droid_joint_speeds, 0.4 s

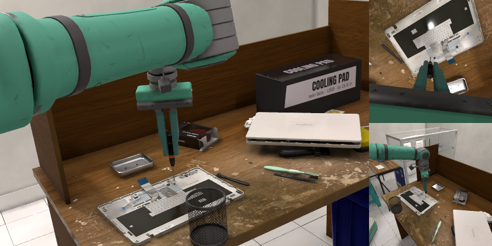R joints 29 87 -103 63 -87 76 -159, 801 7 857, 3 1 -100, -23 97 0, 14. Camera -182 -339 1323, 89 28 -36, 26 -96 -9

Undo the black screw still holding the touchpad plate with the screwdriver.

[-0.06, 0.02, -0.06, -0.03, -0.01, 0.00, 1.86, 0.96]
